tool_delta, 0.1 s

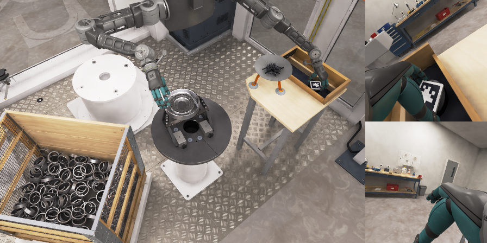R -94 947 767, 42 84 -35, 1 -39 -92, 96, tips 15 -12 123, 21 106 124, 4 106 125, -13 107 122. L 837 1378 1208, 0 100 -1, -64 1 77, 83, tips 15 2 124, 24 -95 125, 6 -97 125, -10 -42 57. Base. Camera 1908, -2 83 56, 100 3 0

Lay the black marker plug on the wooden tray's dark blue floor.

R500500500 L502503505500499500485t500491501i499505501m501504500r500500500 B500500500
